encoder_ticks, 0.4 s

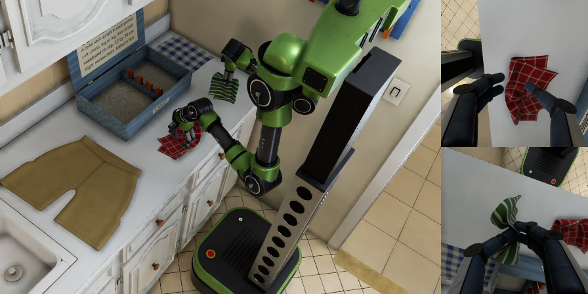R joints -14 -3 115 -40 -100 -112, 447 -202 156, -1 0 -100, -42 91 0, 0, tips 0 -6 142, 12 7 144, -12 9 145. L joints -13 -17 117 -9 -64 -166, 409 160 98, -3 0 -100, 100 0 -3, 34, tips 0 26 146, 12 -25 147, -12 -25 147. Torso joints 801. Base. Camera -259 1169 1539, 28 -58 -77, -79 -59 15
1890,2011,3353,1595,911,769,0,0,-6,142,12,7,144,-12,9,145,1900,1859,3384,1944,1322,163,34,0,26,146,12,-25,147,-12,-25,147,801,0,0,2048

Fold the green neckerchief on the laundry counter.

1891,2011,3362,1603,924,738,0,0,10,133,12,-7,137,-12,-7,138,1900,1859,3384,1944,1322,163,34,0,26,146,12,-25,147,-12,-26,147,801,0,0,2048
